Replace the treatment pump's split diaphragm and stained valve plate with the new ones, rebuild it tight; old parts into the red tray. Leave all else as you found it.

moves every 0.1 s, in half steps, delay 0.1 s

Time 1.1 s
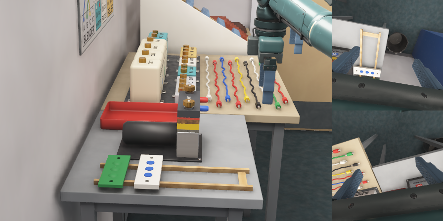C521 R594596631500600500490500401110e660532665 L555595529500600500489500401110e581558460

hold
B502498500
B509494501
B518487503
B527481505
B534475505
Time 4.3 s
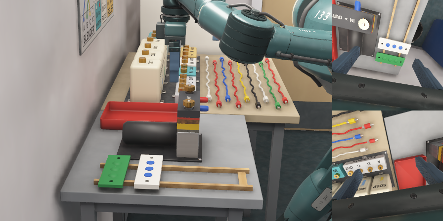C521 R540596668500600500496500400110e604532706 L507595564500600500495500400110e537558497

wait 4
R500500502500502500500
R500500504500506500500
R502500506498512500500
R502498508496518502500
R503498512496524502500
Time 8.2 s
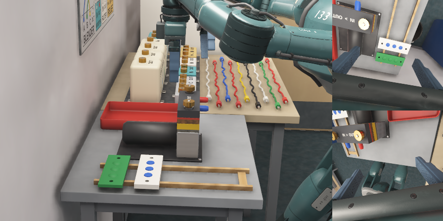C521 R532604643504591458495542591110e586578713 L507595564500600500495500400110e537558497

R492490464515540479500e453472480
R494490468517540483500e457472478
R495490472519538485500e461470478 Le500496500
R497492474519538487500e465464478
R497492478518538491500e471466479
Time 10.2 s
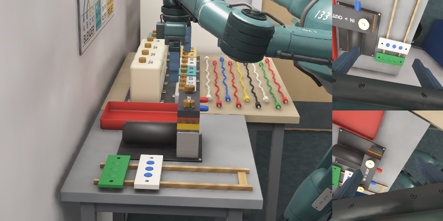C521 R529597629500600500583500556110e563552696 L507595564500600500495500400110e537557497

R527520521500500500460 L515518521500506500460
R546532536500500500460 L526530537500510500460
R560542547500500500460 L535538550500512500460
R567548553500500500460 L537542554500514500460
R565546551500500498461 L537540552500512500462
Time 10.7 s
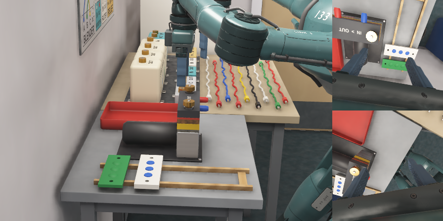C521 R540605638499600500583501556077e571556704 L513603573500600500487500401075e535560501

R550536538 L528532541500510500500
R533524524502498500500 L519522527500506500500
R517512513 L509512512502504500500
L502504504
R500500500
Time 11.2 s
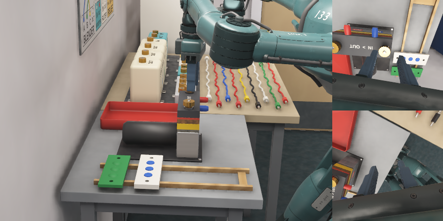C521 R550612645500600500582500557043e585562712 L518609581500600500480500402041e533563507

hold
L498502500500502500500
L494514504500514500500
L491528510500526500500
L491540510498530500500
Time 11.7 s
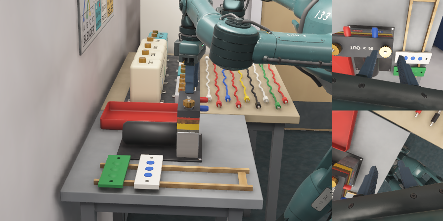C521 R550612645500600500582500557043e584562712 L518611582500600500473500404041e533564508

L494546506500526500500
L498542502500516500500
L500534498
L500520500
hold
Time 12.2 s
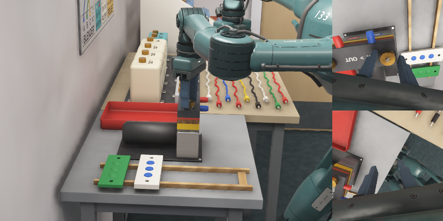C521 R550612645500600500582500557043e584562712 L516622583500600500458500409041e532570509

hold
L500500500500500500460
L500500500500500500460
L500500500500500500460
hold
hold
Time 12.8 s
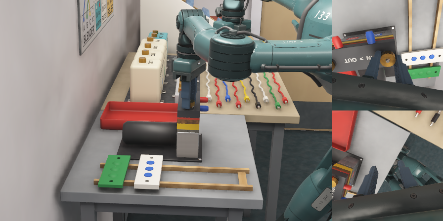C521 R550612645500600500582500557043e584562712 L516622583500600500458500409027e532570509

hold
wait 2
L500500500500456500500
L500500500500414500500
L500500500500398500500
L500500500500398500500
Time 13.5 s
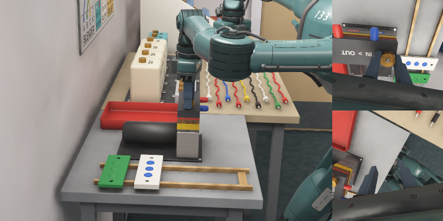C521 R550612645500600500582500557043e584562712 L516622583500600500488500401027e532570509

L500500500500398500500
L500498500500398500500
L500498500500398500500e500492500
L500498500500398500500
L500498500500396500500
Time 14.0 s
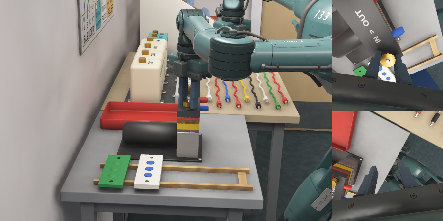C521 R550612645500600500582500557043e584562712 L516622583500600500575500434027e532570509

L500498500500396500500
L500498500500398500500
L500498500500398500500
L500498500500398500500
L498498500500398500500e500492502
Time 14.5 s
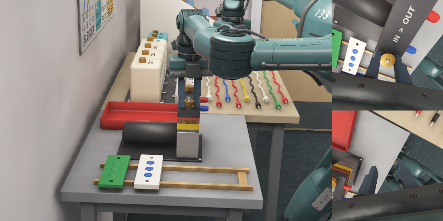C521 R550612645500600500582500557043e584562712 L517622583500600500597500524027e532569509

L498498500500398500500
L498498500500396500500
L498498500500396500500
L498498500500398500500
L498498500500398500500
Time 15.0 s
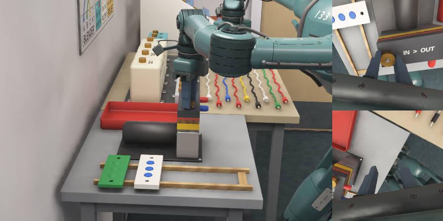C521 R550612645500600500582500557043e584562712 L517622583500600500535500594027e532568509

L498498500500398500500e500492502
L498498500500398500500
L498498500500396500500
L498498500500396500500
L498498500500398500500
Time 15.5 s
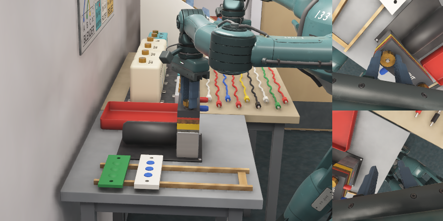C521 R550612645500600500582500557043e584562712 L517622583500600500443500582027e532567509

L498498500500398500500
L498498500500404500500e502486498
L498498500500440500500
L498498500500478500500
hold
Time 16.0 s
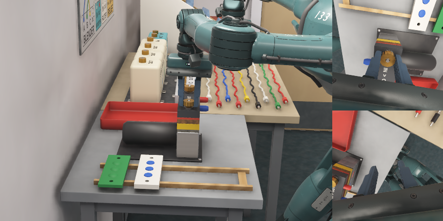C521 R550612645500600500582500557043e584563712 L517622583500600500401500513027e532565509

hold
L498498500500502500510
L498498500500510500509
L500498500500548500500
L502502500500588500500
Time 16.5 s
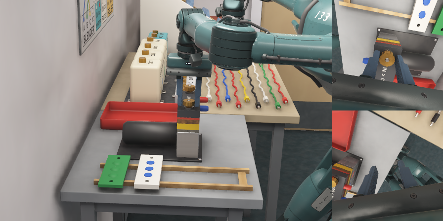C521 R550612645500600500582500557043e584563712 L516621583500600500401500514036e532565509

L500502498500606500500
L500500498500610500500
L500500500500610500500
L500500500500610500500
L500500500500612500500
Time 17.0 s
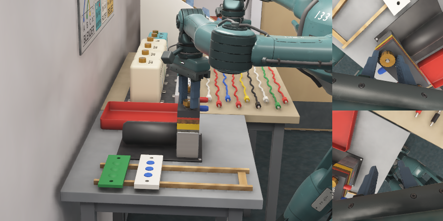C521 R550612645500600500582500557043e584563712 L516621583500600500453500588036e532567509

L500500500500612500500
L500500500500610502500
L500500500500610502500
L500500500500610500500
L500500500500610500500
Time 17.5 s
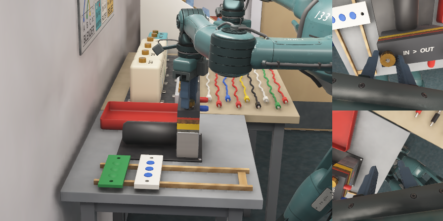C521 R550612645500600500582500557043e584563712 L516621583500600500553500585036e532568509

L500500500500610500500
L500500500500612500500
L500500502500612500500
L500500500500610500500
L500500500500610500500e500496500
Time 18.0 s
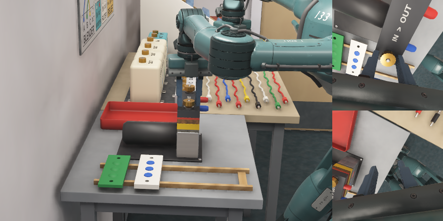C521 R550612645500600500582500557043e584563712 L516621583500600500600500497036e532570509

L500502500500610500500
L500500500500610502500
L500500500500610500500
L500500500500610500500
L500500500500612500500
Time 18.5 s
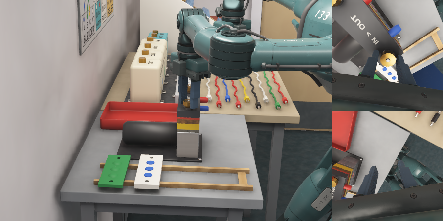C521 R550612645500600500582500557043e584562712 L516621583500600500548500412036e532570509

L500500500500612500500
L500500500500610500500
L500500500500610500500
L500500500500602502500
L500500500500564502500
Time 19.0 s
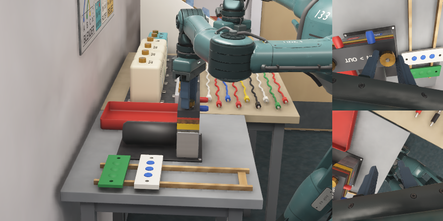C521 R550612645500600500582500557043e584562712 L516622583500600500448501414036e532571509

L500500500500524500500
hold
L500500500500498500464
hold
hold
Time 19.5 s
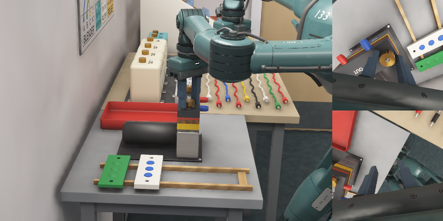C521 R550612645500600500582500557043e584562712 L516622583500600500426500433031e532571509

hold
L500500500500492500500
L500500500500454500500
L500500500500414500500
L500500500500394500500
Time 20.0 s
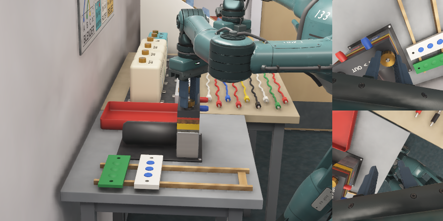C521 R550612645500600500582500557043e584562712 L516622583500600500437500422027e532571509

L500500500500390500500e500490502
L500500500500390500500
L500500500500390500500
L500500500500388500500
L500500500500388500500
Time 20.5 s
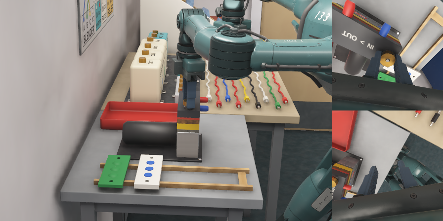C521 R550612645500600500582500557043e584563712 L516621583500600500533500406027e532569509

L500500500502390500500
L500500500502390500500
L500500500502390500500
L500500500502390500500
L500500500502388500500
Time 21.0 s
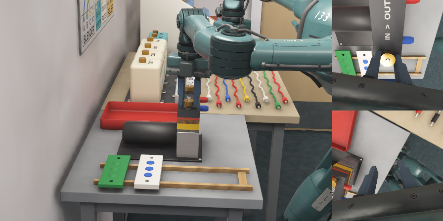C521 R550612645500600500582500557043e584563712 L516621583500600500598500481027e532569509

L500500500500388500500
L498500500500390500500e500488502
L498500500500390500500
L498500500500388500500
L498500500500388500500
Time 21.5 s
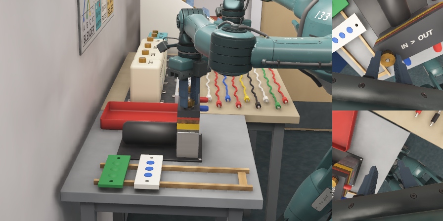C521 R550612645500600500582500557043e584562712 L517621583500600500566500575027e532567509

L498500500500390500500
L498500500500390500500
L498500500500390500500
L498500500500390500500
L498500500500388500500
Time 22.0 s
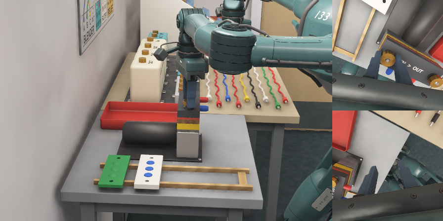C521 R550612645500600500582500557043e584563712 L517621583500600500468500595027e532567509

L498500500500388500500
L498500500500390500500
L498498500500398500500
L498500500500436500500
L498500500500476502500
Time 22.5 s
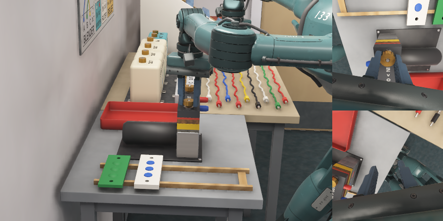C521 R550612645500600500582500557043e584563712 L517621583500600500403500523027e532566509

hold
hold
L498500500500502500510
L498500500500510500509
L500500500500546502500
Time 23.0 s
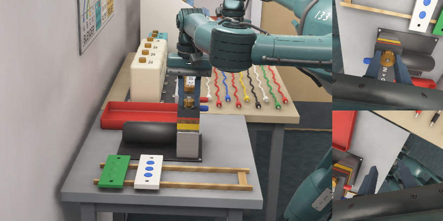C521 R550612645500600500582500557043e584563712 L517621583500600500401500512028e532566509

L502500500500586502500
L500500500500606500500
L500500500500610500500e500498500
L500500500500610500500
L500500500500612500500
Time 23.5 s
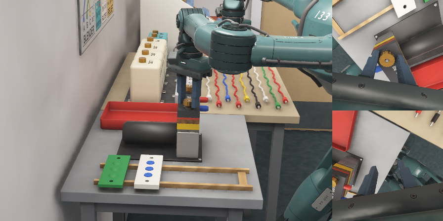C521 R550612645500600500582500557043e584562712 L516621583500600500436500577036e532566509

L500500500500612500500
L500500500500610500500
L502500500500610500500
L500500500500610500500
L500500498500610500500
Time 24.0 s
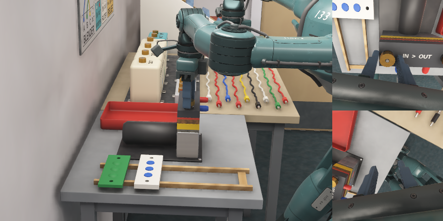C521 R550612645500600500582500557043e584562712 L516621583500600500534500594036e532568509

L500500500500610502500
L500500500500612502500
L500500500500612500500
L500500500500610500500
L500500500500610500500
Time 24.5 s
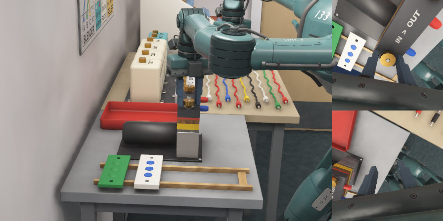C521 R550612645500600500582500557043e584562712 L516621583500600500599500517036e532569509

L500500500500610500500
L500500500500610500500
L500500500498610500500
L500500500498610500500
L500500500500612500500
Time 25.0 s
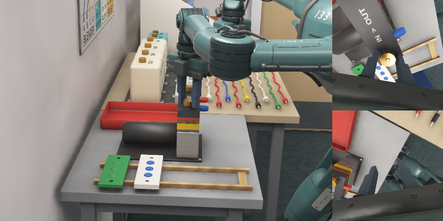C521 R550612645500600500582500557043e584562712 L516621583500600500565500424036e532570509

L500500500500612500500
L500500500500610500500
L500500500500610500500
L500500500500610500500
L500500500500604500500
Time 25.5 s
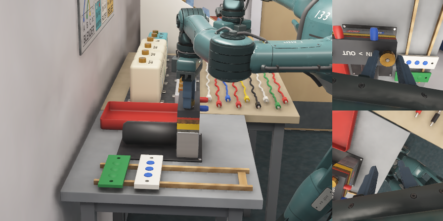C521 R550612645500600500582500557043e584562712 L516621583500600500467500406036e532571509

L500500500500564500500
L500500500500522500500
hold
L500500500500500500464
hold
